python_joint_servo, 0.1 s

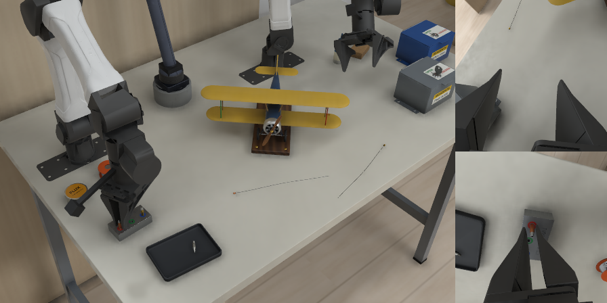R joints -2 -2 126 56 90 -116, 328 -348 838, 1 1 -100, -91 -41 -1, 13. L joints -50 -7 133 51 43 58, 307 360 909, 58 -45 -68, -81 -41 -42, 75. Camera 1027 -638 1665, -58 47 -66, 63 78 0
right.servo_j([-0.036, -0.036, 2.196, 0.973, 1.563, -2.032])
right.gripper.move(0.013)
left.servo_j([-0.871, -0.122, 2.323, 0.898, 0.744, 1.020])
left.gripper.move(0.075)

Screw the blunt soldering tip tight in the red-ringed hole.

right.servo_j([-0.036, -0.037, 2.196, 0.973, 1.563, -1.994])
right.gripper.move(0.008)
